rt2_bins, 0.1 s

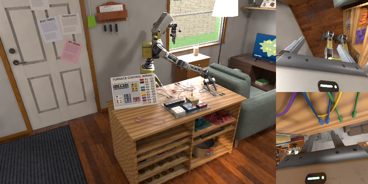R 566 -554 59, 18 -79 -58, 97 22 0, 58. L 283 288 349, 0 0 -100, 0 -100 0, 110. Base. Camera -98 -2383 990, -4 89 -45, 100 2 -5

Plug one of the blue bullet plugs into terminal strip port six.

0 128 127 124 128 128 131 121 128 128 128 128 128 128 0 128 128 128
